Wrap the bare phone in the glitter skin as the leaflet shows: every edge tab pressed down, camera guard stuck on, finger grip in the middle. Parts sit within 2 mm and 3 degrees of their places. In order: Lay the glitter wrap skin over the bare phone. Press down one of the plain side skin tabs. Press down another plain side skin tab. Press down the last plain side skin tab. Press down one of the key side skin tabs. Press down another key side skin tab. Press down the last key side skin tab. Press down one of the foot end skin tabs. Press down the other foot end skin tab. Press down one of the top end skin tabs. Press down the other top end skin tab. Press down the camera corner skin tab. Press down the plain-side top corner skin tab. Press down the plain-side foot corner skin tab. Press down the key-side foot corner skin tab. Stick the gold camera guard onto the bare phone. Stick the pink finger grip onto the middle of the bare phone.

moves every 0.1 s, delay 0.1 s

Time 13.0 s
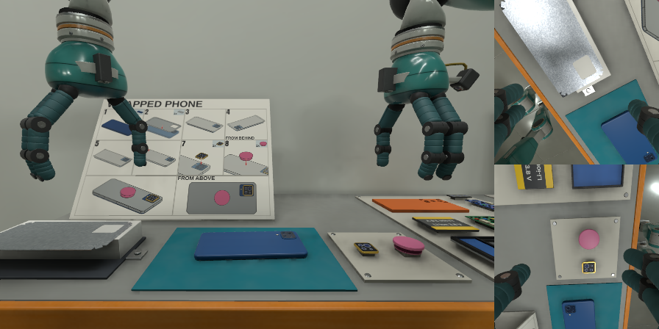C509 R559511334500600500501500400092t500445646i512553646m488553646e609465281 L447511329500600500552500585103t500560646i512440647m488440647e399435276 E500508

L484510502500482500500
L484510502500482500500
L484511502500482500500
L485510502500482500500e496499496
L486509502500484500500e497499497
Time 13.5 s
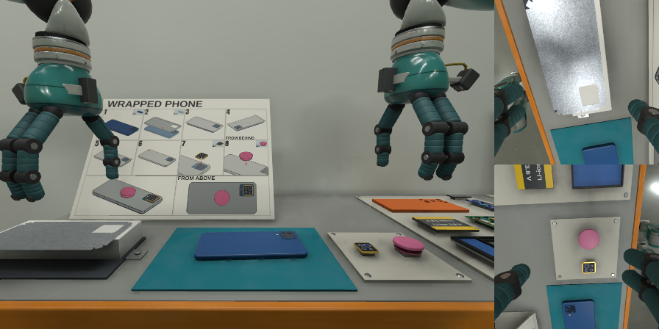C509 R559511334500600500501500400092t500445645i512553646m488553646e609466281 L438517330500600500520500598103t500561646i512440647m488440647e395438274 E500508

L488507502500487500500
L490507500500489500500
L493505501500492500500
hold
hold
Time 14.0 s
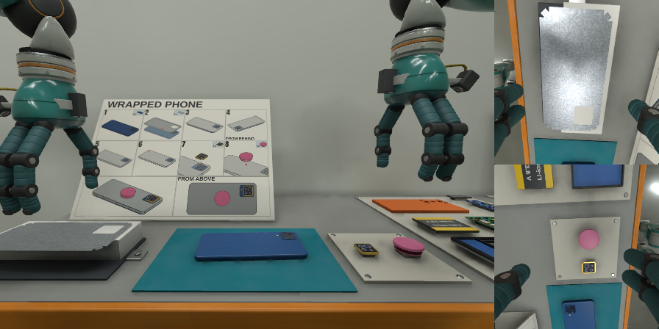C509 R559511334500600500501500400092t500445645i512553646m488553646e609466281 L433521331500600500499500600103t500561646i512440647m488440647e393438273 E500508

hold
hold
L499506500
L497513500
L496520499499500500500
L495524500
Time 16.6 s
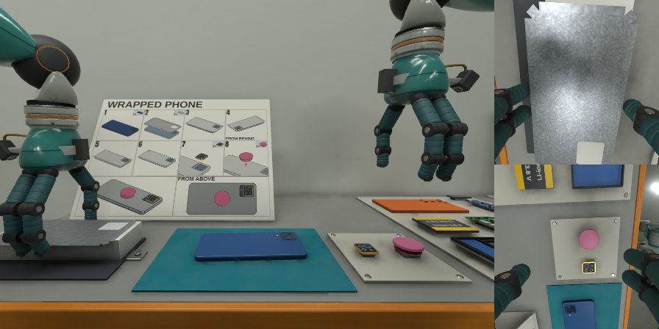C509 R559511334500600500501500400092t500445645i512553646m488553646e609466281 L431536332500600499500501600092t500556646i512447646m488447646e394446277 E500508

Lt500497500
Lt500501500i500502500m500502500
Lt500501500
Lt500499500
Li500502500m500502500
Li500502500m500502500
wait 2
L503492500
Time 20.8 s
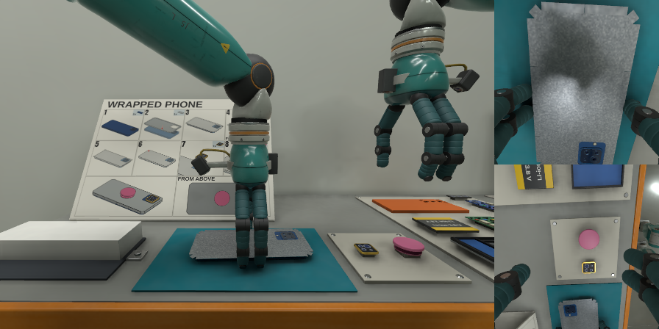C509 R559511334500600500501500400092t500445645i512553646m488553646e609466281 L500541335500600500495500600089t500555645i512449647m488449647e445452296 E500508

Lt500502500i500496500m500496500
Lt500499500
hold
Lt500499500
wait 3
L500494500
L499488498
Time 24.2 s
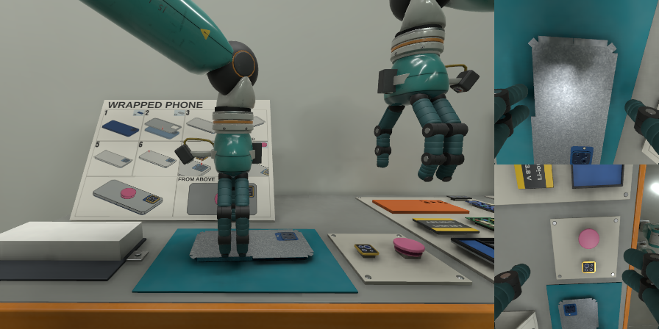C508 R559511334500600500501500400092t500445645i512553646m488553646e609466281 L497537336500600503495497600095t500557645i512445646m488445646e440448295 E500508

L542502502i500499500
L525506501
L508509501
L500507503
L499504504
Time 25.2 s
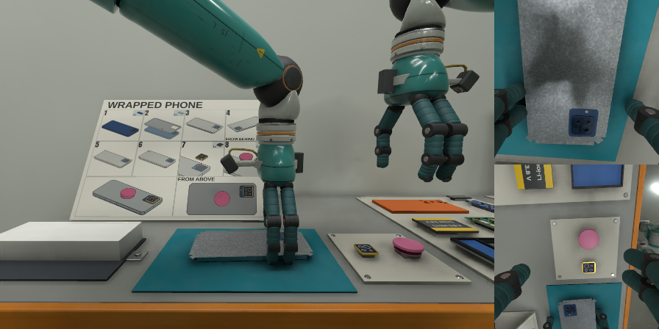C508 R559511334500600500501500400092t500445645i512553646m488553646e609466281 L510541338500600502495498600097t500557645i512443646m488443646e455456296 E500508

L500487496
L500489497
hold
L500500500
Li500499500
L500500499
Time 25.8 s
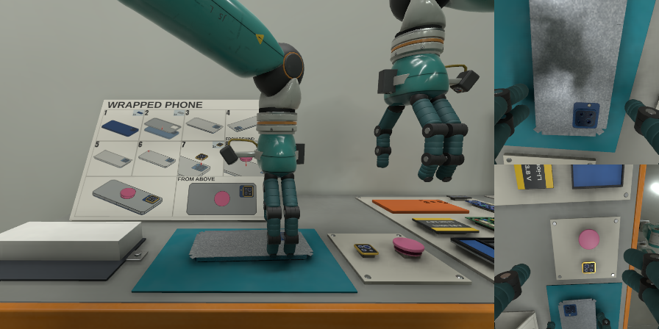C509 R559511334500600500501500400092t500445645i512553646m488553646e609466281 L510537337500600503495497600095t500557645i512445647m488445647e454453295 E500508

L500500494497500500500
L501501491495500500500
L501506493496500500500
L500510497
L500507497
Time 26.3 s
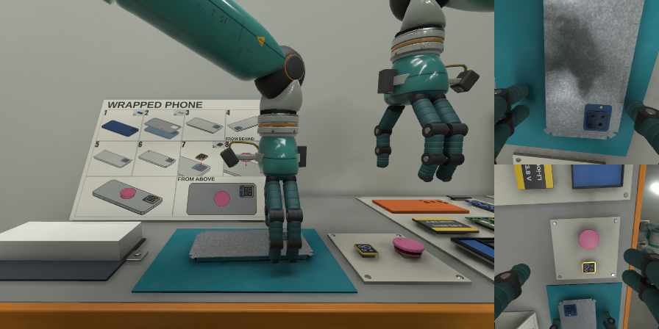C509 R559511334500600500501500400092t500445645i512553646m488553646e609466281 L511539334500600497495503600096t500557645i512444647m488445647e454454295 E500508

L500503496
L500502497t500499500
L500504499
hold
L500501500
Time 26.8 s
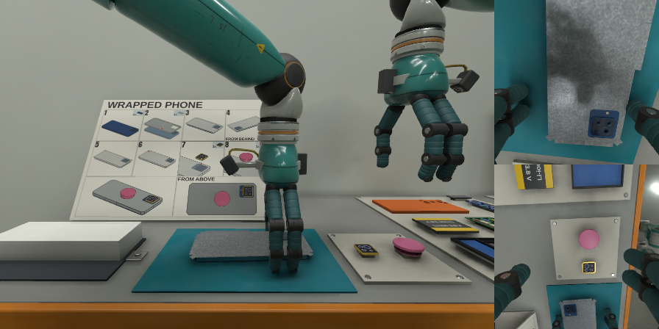C509 R559511334500600500501500400092t500445645i512553646m488553646e609466281 L511541333500600498495502600097t500558645i512444647m488445647e454455295 E500508

L500494502
L497487504t500498501
L481488503
L464494500e468485499
L456499498e462486498
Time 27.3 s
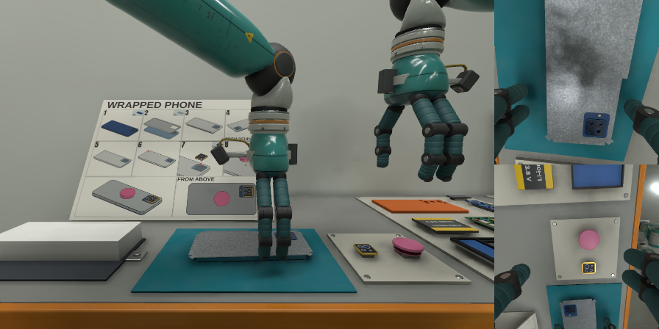C508 R559511334500600500501500400092t500445645i512553646m488553646e609466281 L505537334500600498495502600095t500556646i512444647m488445647e450453295 E500508

L459502498t500501500e465490497
L475507499
L492509499
L500507497
L500503496
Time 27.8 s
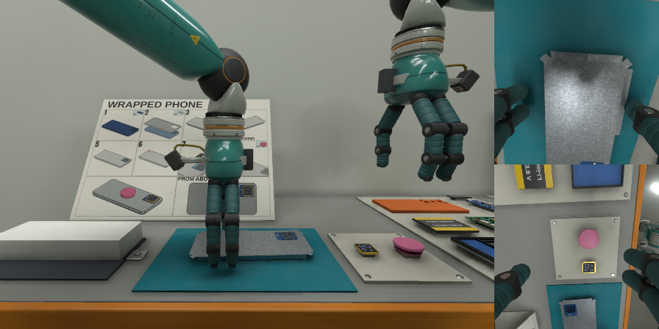C509 R559511334500600500501500400092t500445645i512553646m488553646e609466281 L491540333500600498495502600095t500557646i512444647m488445647e437449295 E500508

L500503497t500500499
L500504498t500499499
hold
L500501500t500498500
L500494503
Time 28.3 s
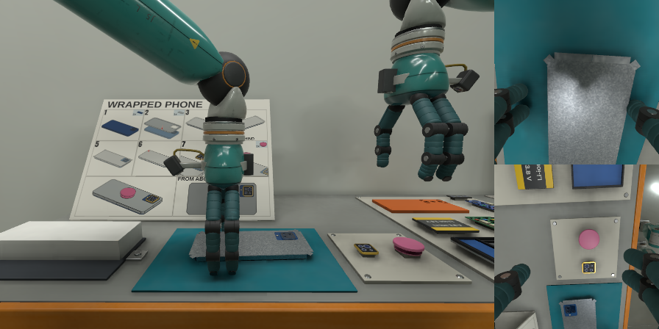C509 R559511334500600500501500400092t500445645i512553646m488553646e609466281 L491541332500600498495502600097t500558645i512444647m488445647e437450295 E500508

L500487504
L500489504
L500496502
hold
hold
Rt500505500i500495500m500495500 L487498487
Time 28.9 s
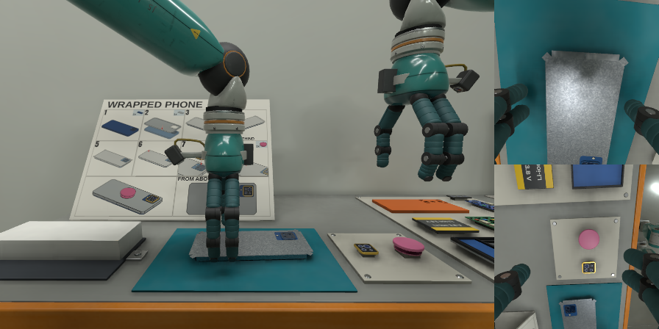C509 R559511334500600500501500400092t500445645i512553646m488553646e609466281 L491538333500600497495503600095t500556645i512444647m488445647e437449295 E500508

Rt500513496i500487496m500487496 L474498474
Ri500487495m500487495 L468499470
Rt500508496i500486488m500486488 L471502472500501499500
Rt500505495i500487488m500487488 L483506483
Rt500510490i500489490m500489490 L496509494
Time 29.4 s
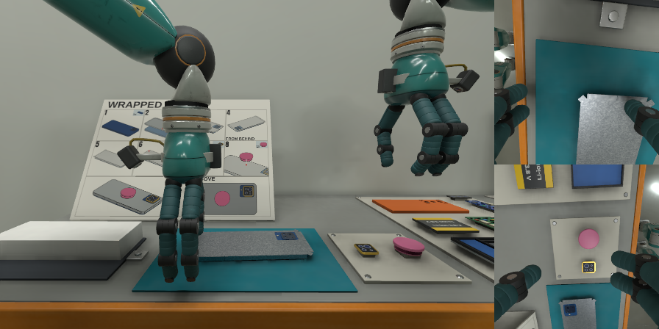C508 R559511334500600500501500400067t500457642i512540642m488540642e609466281 L481537323500600498495502600095t500556645i512444647m488445647e424442290 E500508

Rt500512489i500492496m500492496 L503507500
Ri500498499m500498499 L505504501
Rt500505497i500497500m500497500 L503503500
Rt500503499 L501504500t500501501
Rt500497504i500497499m500497499
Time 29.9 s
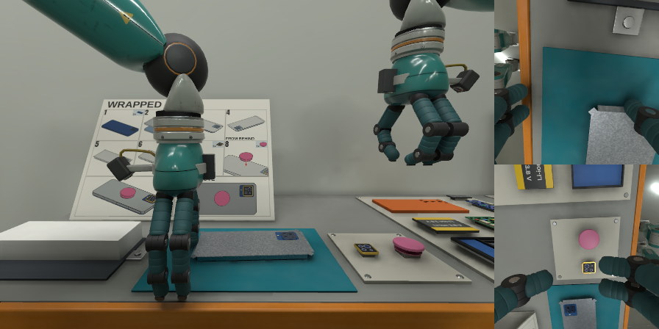C509 R559511334500600500501500400039t500471630i512527631m488527631e609466281 L479540320501600498495502600095t500556645i512444647m488445647e423443291 E500508

Rt500501502i500493497m500493497 L500501500
Rt500501499i500500499m500500499 L498493500
Rt500509495i500498499m500498499 L500487500t500496500i500503500m500503500
Rt500502498i500503501m500503501 L519489503t500488500i500511500m500511500
L541495505e536502508
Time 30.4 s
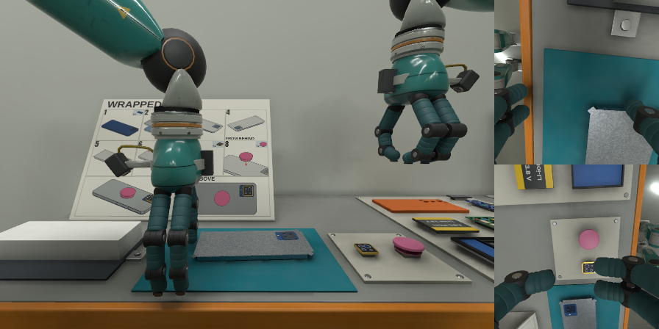C509 R559511334500600500501500400033t500472630i512523629m488523629e609466281 L479539320501600498495502600096t500557646i512444647m488445647e423442290 E500508

Ri500502501m500502501 L553499506t500492500i500511500m500511500e548507510
L555499507t500496500i500504500m500504500e547509507
L554500507t500496500i500505500m500504500
L553500507t500503500i500501500m500500499
L554502506t500497499i500508499m500508499
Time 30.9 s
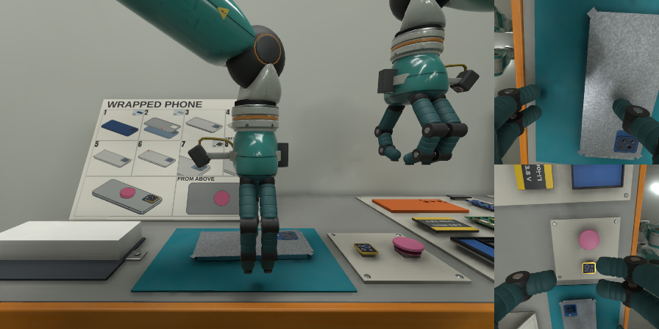C509 R559511334500600500501500400034t500474629i512525630m488525630e609466281 L505537324500600497496503600070t500544646i512457647m488457647e446446294 E500508

L550503506t500498500i500502500m500502500
L531502504t500496499i500501500m500501500
Lt500492499i500505500m500505500
Lt500498500i500499500m500499500
L499500500m500499500
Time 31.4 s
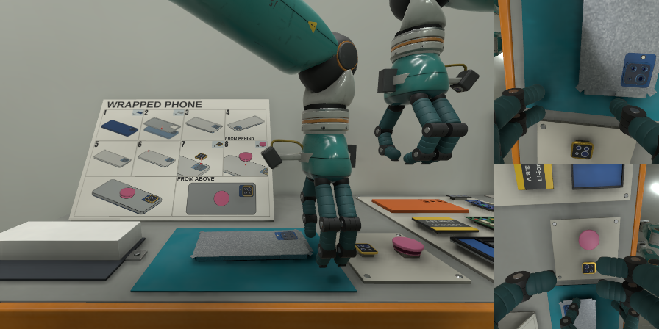C509 R559511334500600500501500400034t500474629i512525630m488525630e609466281 L525537326500600497496503600064t500542646i512461647m488461647e464454293 E500508

L500501500i500497500
L500505500
L498509501
L496507501
L495503501t500501500
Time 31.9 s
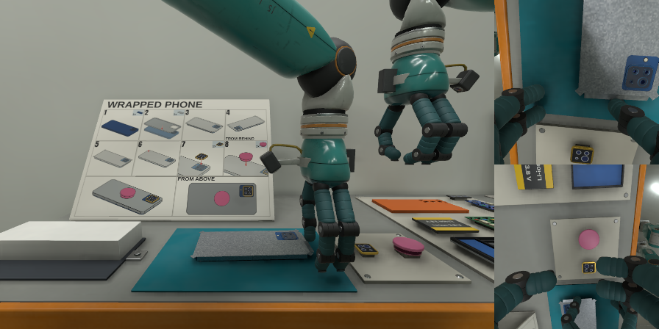C508 R559511334500600500501500400034t500474629i512525630m488525630e609466281 L525539327500600498496502600062t500540646i512461647m488461646e464455293 E500508

L496503500
L498505500
hold
L499502500
L501495500t500501500
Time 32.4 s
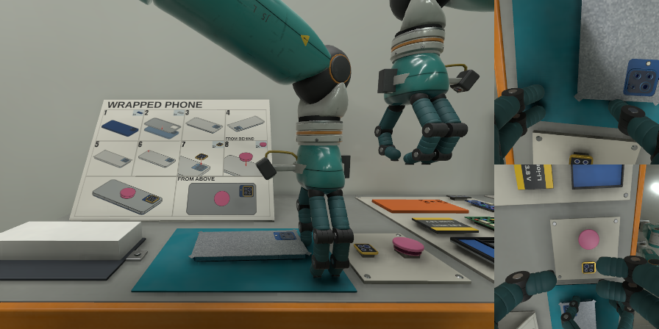C508 R559511334500600500501500400034t500474629i512525630m488525630e609466281 L524541327501600498496502600063t500540646i512461647m488461646e463456294 E500508

L504488501499499501500
L504488509500495500500
L502494518500492500500
L500500523500491500500
L501503522501491500500
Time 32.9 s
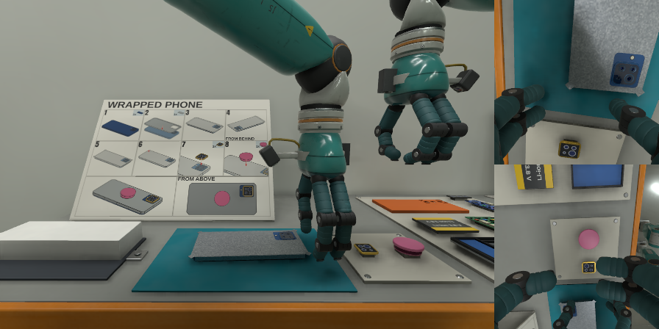C508 R559511334500600500501500400034t500474629i512525630m488525630e609466281 L524537331500600498489502599063t500541646i512461647m488461646e465456293 E500508

L500507514501494500500
L499510504
L496507500
L495503499
L496503500t500499500
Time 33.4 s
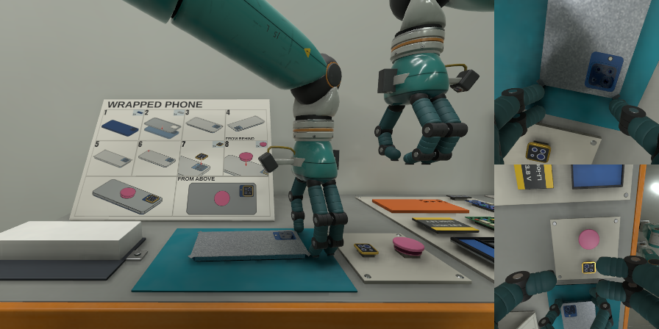C509 R559511334500600500501500400034t500474629i512525630m488525630e609466281 L524540337500600498481502598063t500541646i512461647m488461646e468461293 E500508

L498504500
L499504500
L499502500
L502495500i500501500
L502488500
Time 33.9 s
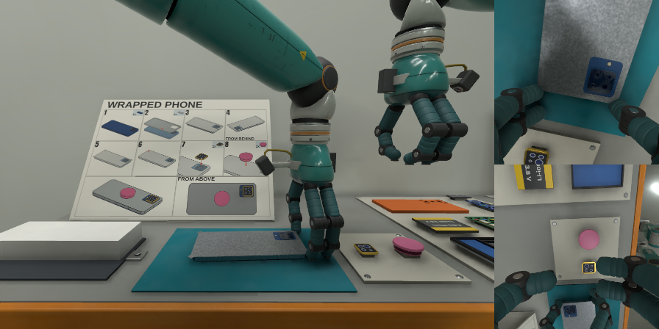C508 R559511334500600500501500400034t500474629i512525630m488525630e609466281 L523541337501600499481501598063t500541645i512460647m488461646e467461294 E500508

L486488499500503500500
L466494499500506500500
L456498499500508500500
L455499498500508500500e459483503
L456500498500508500500
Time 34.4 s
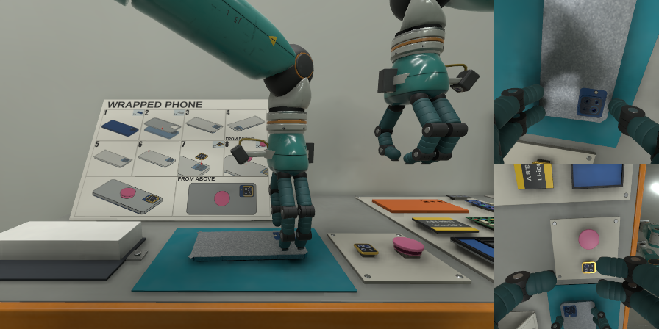C509 R559511334500600500501500400034t500474629i512525630m488525630e609466281 L512537336500600499488501599063t500540645i512460647m488461646e455454295 E500508

L456500498500508500500
L456500499500508500500
L456500499499508500500
L456501498499507500500
L459501498500507500500
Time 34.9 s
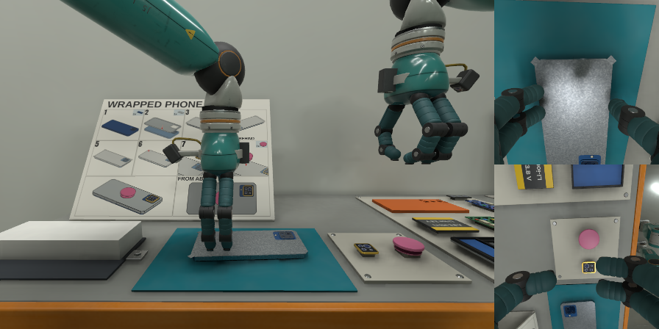C509 R559511334500600500501500400034t500474629i512525630m488525630e609466281 L487537335500600499504501600063t500540645i512460647m488461646e433449294 E500508

L474501499
hold
hold
hold
L500505499
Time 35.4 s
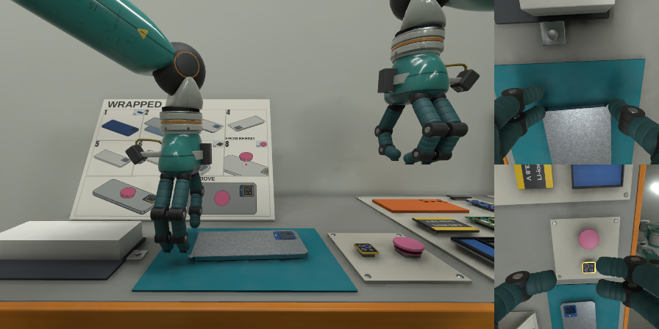C509 R559511334500600500501500400034t500474629i512525630m488525630e609466281 L476538335500600499510501600063t500540645i512460647m488461646e424448292 E500508

L500510499
L503508499499500501500
L506503500
L505502500500500500500
R500501500 L502504500
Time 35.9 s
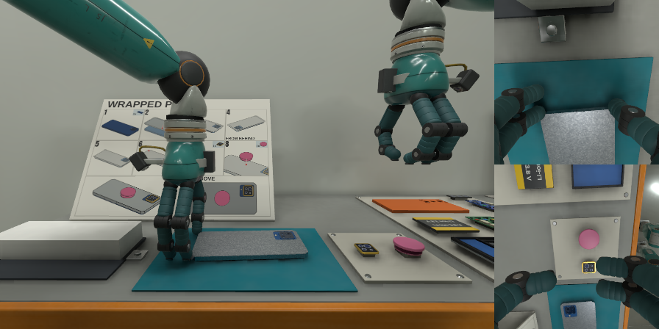C509 R559511334500600500501500400034t500474629i512525630m488525630e609466281 L477540334499600498510502599063t500540645i512460647m488461646e425450293 E500508

R497505499 L501504500t500501500
R493511498500501500500 L500502500
R488518496 L497494500
R484524494 L494486500
R480530493 L492478500e494485494
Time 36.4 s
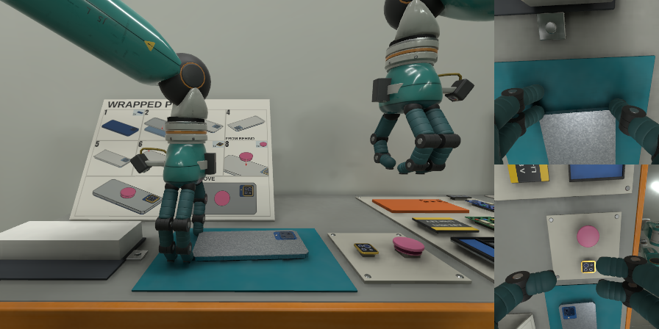C509 R556515333500600500500500400034t500474629i512525630m488525630e609468282 L477540334500600499510501600064t500541645i512460647m488460646e425449293 E500508

R478533492501500500500 L491474499500499500500
R480531493 L484472499500496500500t500499500
R483526494 L475472499500493500500
R487519495 L471474499500492500500
R491512497 L471477498500492500500
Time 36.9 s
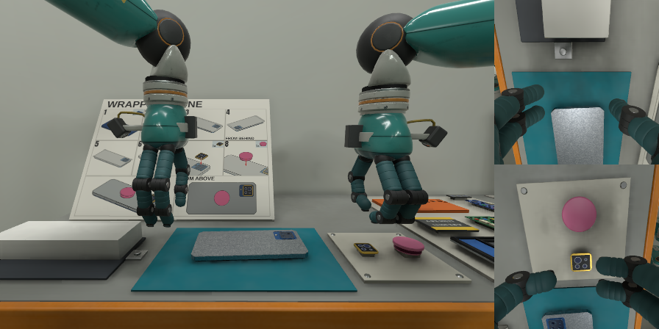C509 R546532330500600501500501400034t500474629i512525630m488525630e605476284 L469526334500600499504501600063t500541645i512460647m488460646e418441288 E500508

R497506499 L478482499500494501500
R500502499 L486488500500497501500
L494494500
hold
hold
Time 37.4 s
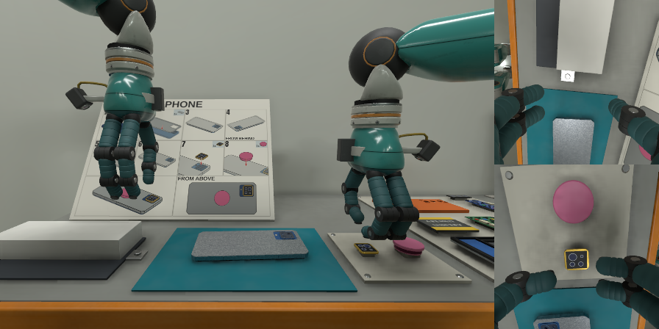C509 R543535329500600501500501400034t500474629i512525630m488525630e604478285 L459518333500600500495500600063t500540645i512460647m488460646e410437283 E500508

L500500500
R500501500
R500506501
R500511501
R500513500
R500512500
R501511500
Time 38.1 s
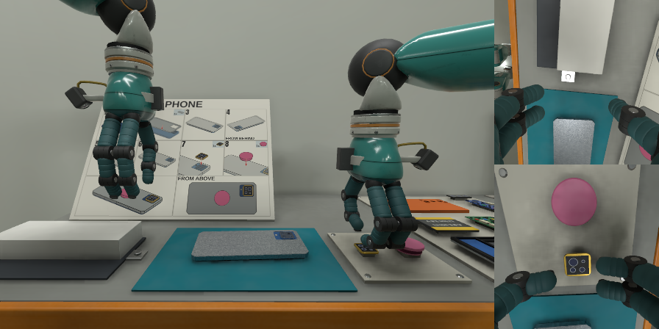C509 R544538329500600501500501400034t500474629i512525630m488525630e604480285 L459518333500600499495501600063t500540645i512460647m488460646e410437283 E500508

R501509500
R500505500
R499502500
hold
R500500500t500506500i500496500m500496500
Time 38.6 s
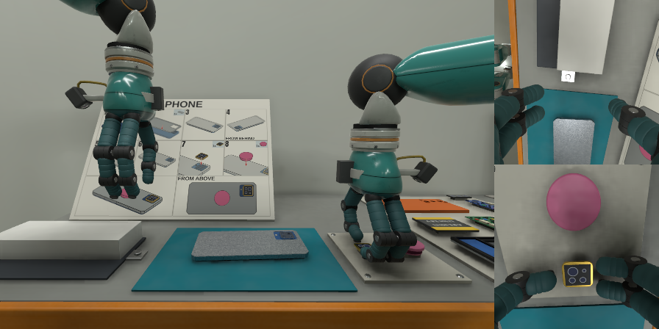C509 R544542329500600501500501400034t500474629i512525630m488525630e604482285 L459518333500600499495501600063t500540645i512460647m488460646e410437283 E500508

hold
Rt500505500i500495500m500495500
Rt500503500i500496500m500496500
Ri500496500m500496500
Rt500502500i500501500m500500501
Rt500499500i500499500m500499500
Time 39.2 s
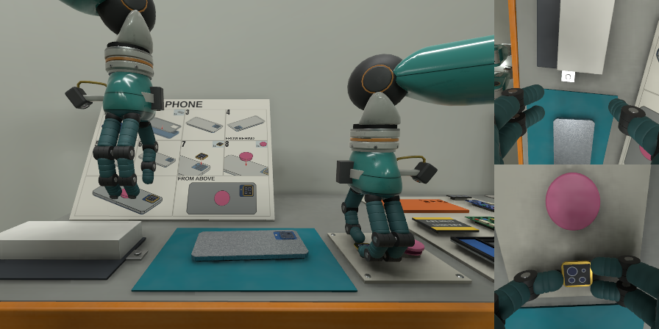C508 R544543329500600501500501400023t500480630i512520630m488520630e604482285 L459518333500600499495501600063t500540645i512460647m488460646e410437283 E500508

Rt500501498i500498499m500498499
hold
Rt500502499i500497499m500497499
Ri500497499
Rm500497499
hold
R500497501
R500490501e499491501
R493484503m500497499
R481483507
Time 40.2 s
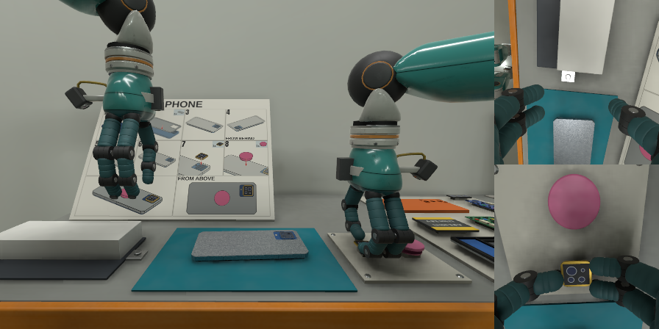C509 R544542329500600501500501400022t500480629i512519630m488519631e604480285 L459518333500600499495501600063t500540645i512460647m488460646e410437283 E500508

R470489511499499500500
R461494516500498500500
R459499517500498500500
R464501514500498500500
R471503511501498500500
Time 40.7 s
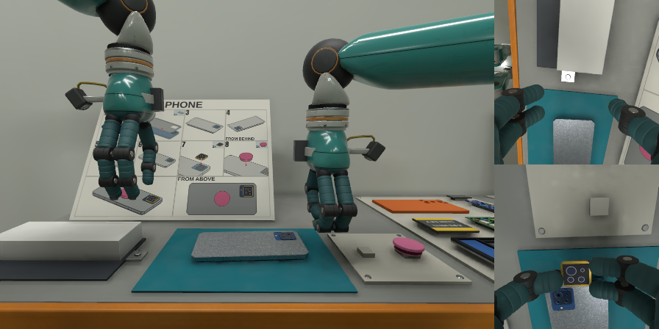C509 R529536335500600500502500400022t500480629i512519630m488518630e588479293 L459518333500600499495501600063t500540645i512460647m488460646e410437283 E500508

R479506509
R487510506
R493513503
R498511501
hold
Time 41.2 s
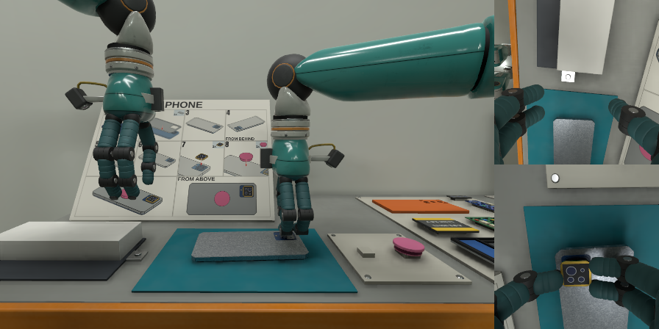C509 R517539340500600501504501400022t500480629i512519630m488518630e577482296 L459518333500600499495501600063t500540645i512460647m488460646e410437283 E500508

hold
Rt500503498i500497500
hold
R499501499
R499502499500499500500
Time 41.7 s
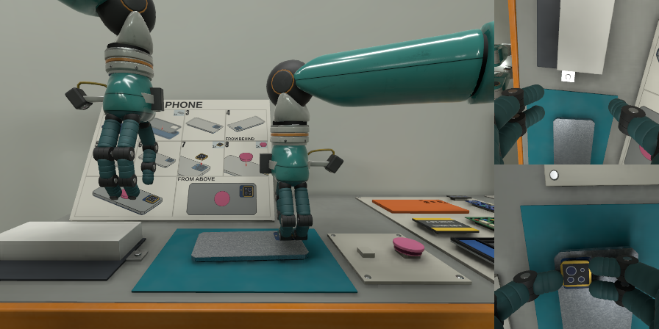C509 R517541340500600501504501400022t500480629i512519631m488518631e577482296 L459518333500600499495501600063t500540645i512460647m488460646e410437283 E500508

R499502499
R500502500
R500503500
hold
R500502500
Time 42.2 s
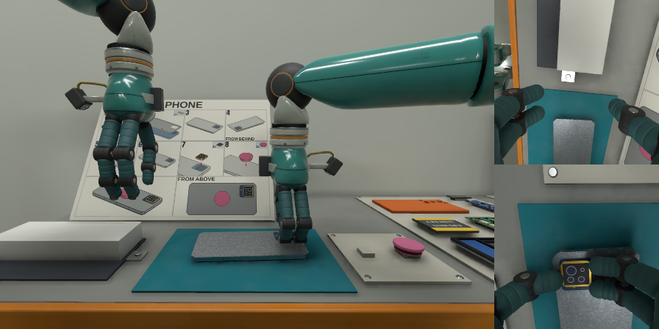C509 R517542340500600501504501400022t500480629i512519631m488518631e577483296 L459518333500600499495501600063t500540645i512460647m488460646e410437283 E500508

R500503500
hold
hold
R500500500
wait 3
Rt500502499i500498499m500499500
Rt500501500i500499500m500499500
